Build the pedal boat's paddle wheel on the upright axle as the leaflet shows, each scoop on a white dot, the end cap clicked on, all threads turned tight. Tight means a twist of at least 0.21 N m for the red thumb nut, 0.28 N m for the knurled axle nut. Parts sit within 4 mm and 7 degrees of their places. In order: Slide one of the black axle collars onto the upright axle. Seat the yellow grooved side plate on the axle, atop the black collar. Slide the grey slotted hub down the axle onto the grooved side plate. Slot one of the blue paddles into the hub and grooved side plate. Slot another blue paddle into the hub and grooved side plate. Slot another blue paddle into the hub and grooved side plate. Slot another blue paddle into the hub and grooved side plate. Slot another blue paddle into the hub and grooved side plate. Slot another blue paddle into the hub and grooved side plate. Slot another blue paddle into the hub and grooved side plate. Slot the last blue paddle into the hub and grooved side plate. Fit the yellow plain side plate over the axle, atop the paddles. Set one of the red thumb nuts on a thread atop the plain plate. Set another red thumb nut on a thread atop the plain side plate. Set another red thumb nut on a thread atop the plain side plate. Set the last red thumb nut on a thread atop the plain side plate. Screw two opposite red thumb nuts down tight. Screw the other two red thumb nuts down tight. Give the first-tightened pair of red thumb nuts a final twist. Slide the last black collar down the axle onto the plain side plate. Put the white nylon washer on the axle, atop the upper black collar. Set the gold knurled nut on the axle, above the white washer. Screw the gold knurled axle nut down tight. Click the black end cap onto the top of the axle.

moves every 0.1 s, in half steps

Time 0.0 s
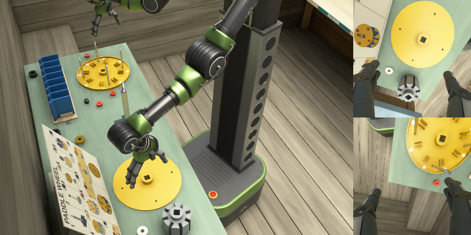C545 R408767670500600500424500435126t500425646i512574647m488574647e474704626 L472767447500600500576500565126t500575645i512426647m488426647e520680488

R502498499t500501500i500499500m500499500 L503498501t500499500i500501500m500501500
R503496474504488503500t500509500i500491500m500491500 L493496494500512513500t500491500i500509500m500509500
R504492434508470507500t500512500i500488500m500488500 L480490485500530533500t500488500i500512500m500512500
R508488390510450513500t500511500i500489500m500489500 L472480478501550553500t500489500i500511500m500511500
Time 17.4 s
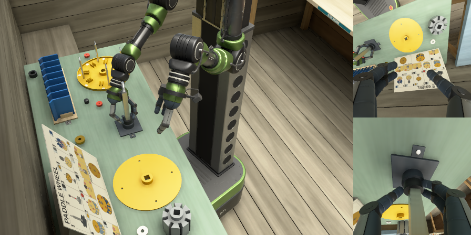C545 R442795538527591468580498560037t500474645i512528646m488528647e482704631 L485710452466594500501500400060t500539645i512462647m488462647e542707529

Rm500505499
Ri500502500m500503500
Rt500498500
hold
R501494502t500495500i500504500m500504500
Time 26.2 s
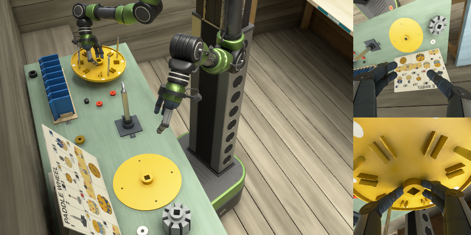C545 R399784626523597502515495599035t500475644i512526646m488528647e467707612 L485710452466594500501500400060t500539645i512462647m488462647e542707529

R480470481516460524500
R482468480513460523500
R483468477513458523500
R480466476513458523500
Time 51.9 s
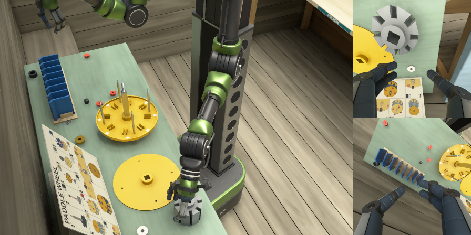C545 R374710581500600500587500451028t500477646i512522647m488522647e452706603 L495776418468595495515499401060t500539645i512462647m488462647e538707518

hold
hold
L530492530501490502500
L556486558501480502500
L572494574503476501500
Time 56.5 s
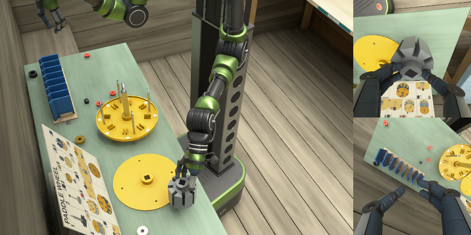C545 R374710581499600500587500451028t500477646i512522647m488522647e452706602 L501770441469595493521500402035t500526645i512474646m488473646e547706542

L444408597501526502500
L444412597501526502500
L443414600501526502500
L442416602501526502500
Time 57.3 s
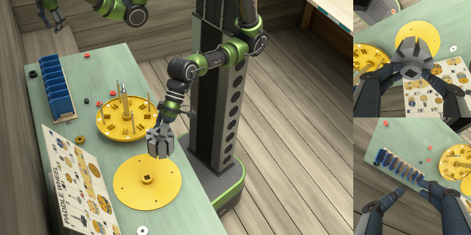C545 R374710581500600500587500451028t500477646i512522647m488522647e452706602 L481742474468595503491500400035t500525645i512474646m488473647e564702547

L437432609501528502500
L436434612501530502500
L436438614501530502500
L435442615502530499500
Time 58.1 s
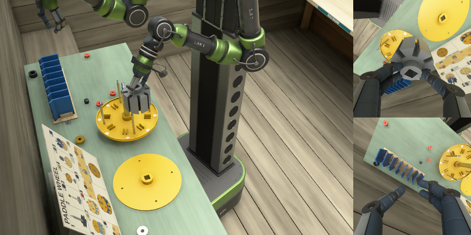C545 R374710581500600500587500451028t500477646i512522647m488522647e452706602 L459724511471595513459500409035t500525645i512474646m488473647e562705529

L429464622502532499500
L431468621503530501500
L439480610503528501500
L449490595501524502500
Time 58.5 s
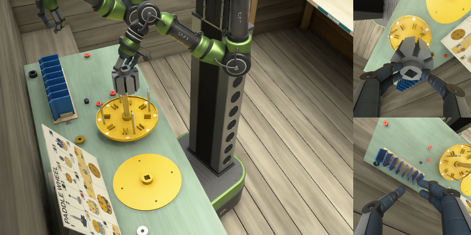C545 R374710581500600500587500451028t500477646i512522647m488522647e452706602 L447720531474595518444500417035t500525645i512474646m488473647e548707526

L467498562
L484498532t500478492m500521493
hold
hold
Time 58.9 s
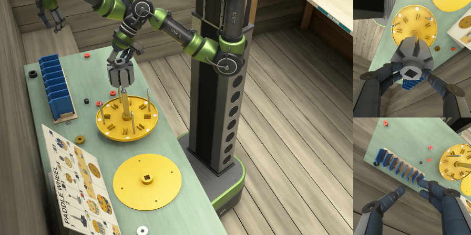C545 R374710582500600500587500451028t500477646i512522647m488522647e452706603 L443720539475595519439500421035t500525645i512474646m488473647e543707526

hold
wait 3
L502496499
hold
hold
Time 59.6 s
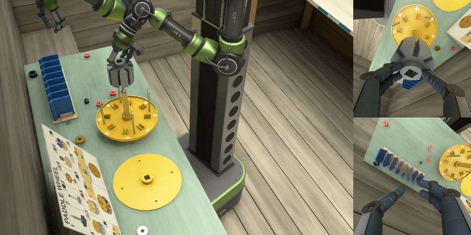C545 R374710582500600500587500451028t500477646i512522647m488522647e452706603 L443720538475595520439500421035t500525645i512474646m488473647e543707526

L506496493504502498500
L507500486
L507514486504502498500
L506530493502502499500
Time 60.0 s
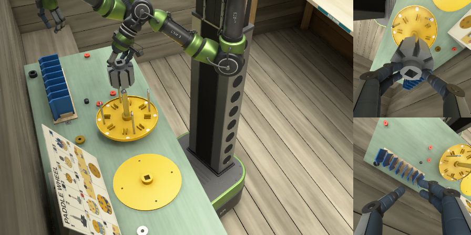C545 R374710582500600500587500451028t500477646i512522647m488522647e452706603 L443721537476595522438502421035t500526645i512474646m488473647e543707526

L505546497
L504554500
L504552500500500500500
L504546500
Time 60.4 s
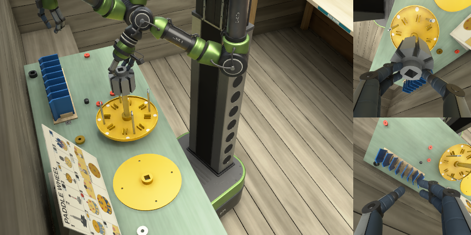C545 R374710581500600500587500451028t500477646i512522647m488522647e452706603 L443729536476595522438503422035t500526645i512474646m488473647e547707526

L503538501
L503534501
L503522501
hold
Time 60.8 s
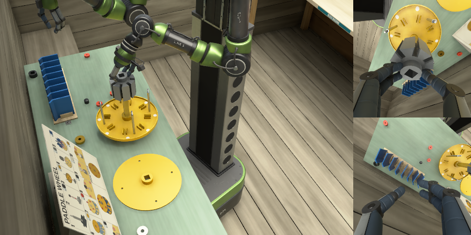C545 R374710582500600500587500451028t500477646i512522647m488522647e452706603 L443736537477595522438503422035t500526645i512474646m488473646e549707525

hold
hold
L504524498
L502550499
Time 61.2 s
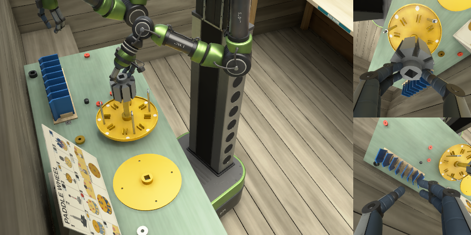C545 R374710582500600500587500451028t500477646i512522647m488522647e452706603 L443738537477595522438503422035t500526645i512474646m488473646e550707525

L504574500
L503578501
L504580500
L504580498
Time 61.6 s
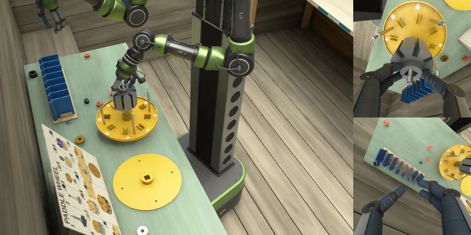C545 R374710582500600500587500451028t500477646i512522647m488522647e452706603 L443752537477595522438503422035t500525645i512473646m488473646e552707525

L504580498
L504578498
L504564498
L504544498
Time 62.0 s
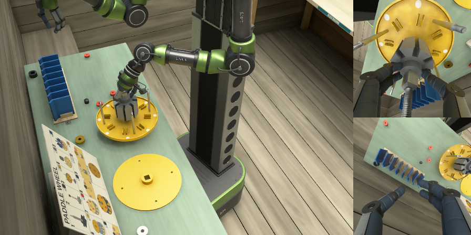C545 R374710582500600500587500451028t500477646i512522647m488522647e452706603 L443764537477595522438503422035t500525645i512473646m488473646e553707525

L504522498
hold
L504500498t500479493i500517495m500522493
hold
hold
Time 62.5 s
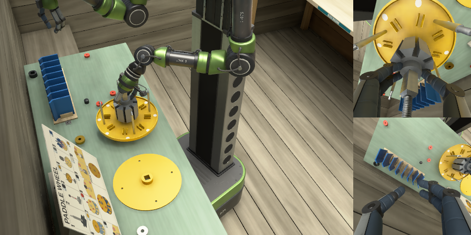C545 R374710582500600500587500451028t500477646i512522647m488522647e452706603 L443766537476595522438503422035t500525645i512473646m488473647e553707525

Lt500489497i500509498m500511497
Lt500500499i500501500m500501500
Lt500502500i500499500m500499500
L504498498t500503500i500498500m500498500
Lt500503500i500497500m500497500
Lt500506500i500494500m500495500
Lt500506501m500495500
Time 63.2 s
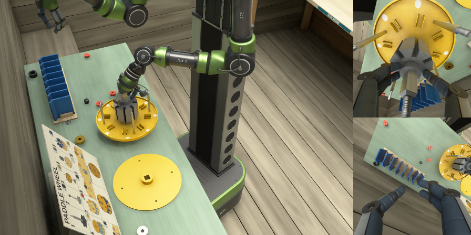C545 R374710581500600500587500451028t500477646i512522647m488522647e452706602 L444766537476595522438503422046t500531645i512468646m488468647e553707525

hold
Lm500499500
Lt500501500
R494512511501504497500t500502500i500498500m500499500 L507486492500498500500t500501500
R483534530502512495500t500507498i500495499m500495499 L519462475500496500500
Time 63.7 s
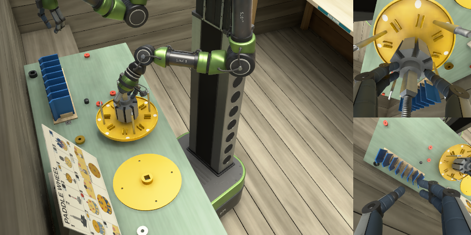C545 R374710582500600500587500451027t500477646i512522647m488522647e452706603 L444766536476595522438503422052t500535645i512466646m488466647e553707525

R468560550503520492500t500503499i500498499m500498499 L532442450500490500500
R460578565505528491500t500507498i500494499m500494499 L544430424501486502500
R455588574506532490500t500500501i500499500m500500501 L551428407498480501500
R454590577506532489500t500504499i500497499m500497499 L553428397498476501500
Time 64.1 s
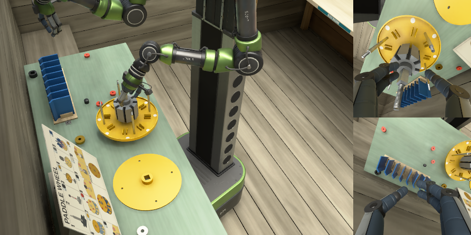C545 R368722591506600501579497439017t500483644i512517646m488517646e451705604 L450755526474594521444503418052t500535645i512466646m488466647e560705526

R453592578506532489500t500497501i500502501m500502501 L554430393498474501500
R453592578506532489500t500497501 L553432391498474501500
R453592578504532489500m500502501 L553432391498474501500
R453592578504532489500 L553432391498474501500
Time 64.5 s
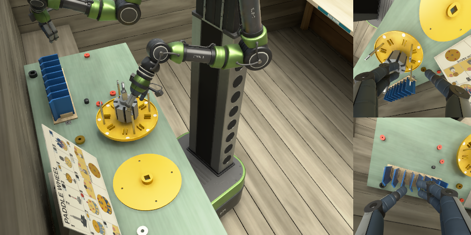C545 R360737604513599502566493425021t500481645i512518647m488519647e445704606 L458744508471594516456502410052t500535645i512466646m488466647e566704532

R453592579503532488500i500501500 L555432392498472501500
R453592579503532488500 L555432390498472501500
R453592578501532488500 L555432390498472501500
R454592577501532488500 L555432390498474501500
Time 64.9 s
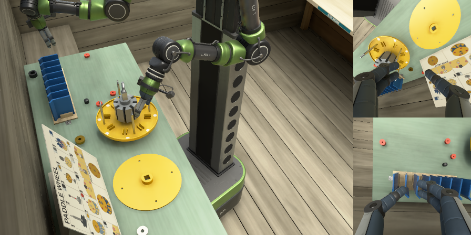C545 R351753617522598500551489414021t500480646i512519647m488519647e434701608 L467733490468594512471502404052t500535645i512466646m488466647e564704538

R458592571500530491500 L555432390498474501500
R466590560501524493500 L554432389497474499500
R477574544500518496500 L554432389497474499500
R490544525 L554432389497474499500
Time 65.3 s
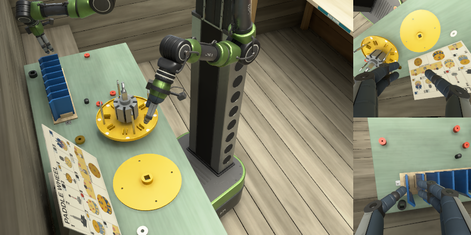C545 R345768627527596497536486408022t500480646i512519647m488519647e421694611 L475722472466594506485501401052t500535645i512466646m488466647e554706539

L554434393498474501500
L552438398498476501500
L542450420498480501500
L528470451
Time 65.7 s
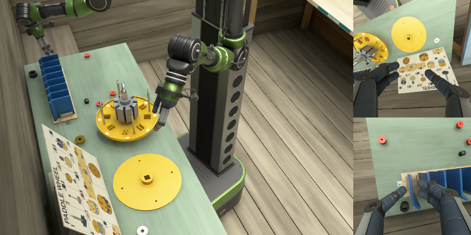C545 R344771628527596496535486407022t500480646i512519647m488519647e419693612 L483711455465594501499501400052t500535645i512466646m488466647e544707531

L513486481
hold
hold
hold
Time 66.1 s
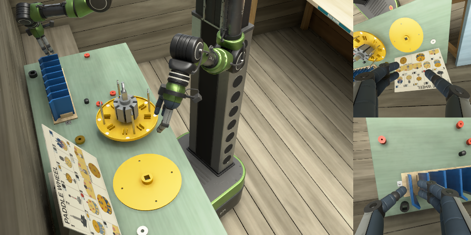C545 R344771628527596496535487407022t500480646i512519647m488519647e419693612 L485710453465594500501500400052t500535645i512466646m488466647e543707529

hold
hold
R504496498 L504500498
R504496498 L504500498
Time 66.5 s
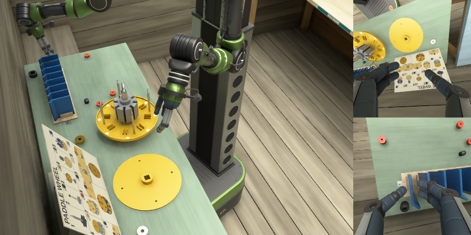C545 R344770628527596496535487407022t500480646i512519647m488519647e419693612 L485710453465594500501500400052t500535645i512466646m488466647e543707529

R504496498 L504500498
hold
hold
R504512500
R508526503
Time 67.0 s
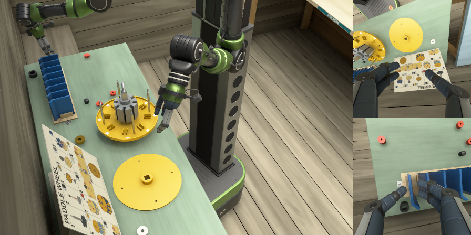C545 R345771628527596496535487407022t500480646i512519647m488519647e419693612 L485710452465594500501500400052t500535645i512466646m488466647e543707529

R506540504
R505542502
R503534501t500504499i500497499m500497499
R504522500t500502500i500498500m500498500
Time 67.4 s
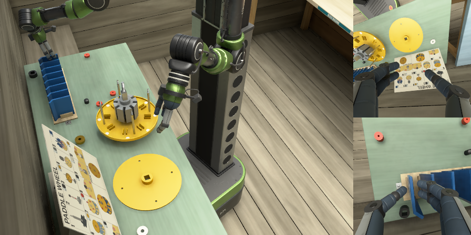C545 R345778629527596496535486407019t500482645i512518646m488518646e417692612 L485710452465594500501500400052t500535645i512466646m488466647e543707529

R502510499t500503499i500497499m500497499
Rt500499500i500501500m500501500
Rt500499500i500500501m500500501
Rt500503501i500497501m500497501
R503498501i500496500m500496500
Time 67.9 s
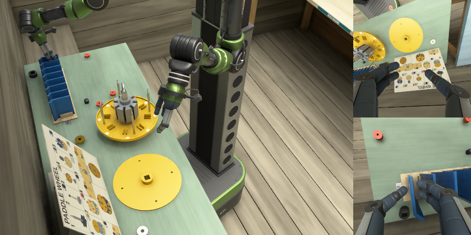C545 R345779628527596496535487407017t500482645i512517647m488517647e417691612 L485710452465594500501500400052t500535645i512466646m488466647e543707529

Rt500504501i500494500m500494500
Rt500505500i500494500m500494500
Rt500506500i500495500m500495500
Rt500506500i500494500m500494500
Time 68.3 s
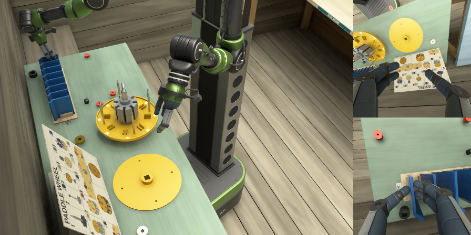C545 R345779629527596496535487407005t500488646i512511647m488511647e417691612 L485710452465594500501500400052t500535645i512466646m488466647e543707529

Rt500501500i500499500m500497500
Rt500509496i500492497m500493497
Rt500518490i500486493m500487493
Rt500524486i500481490m500482490
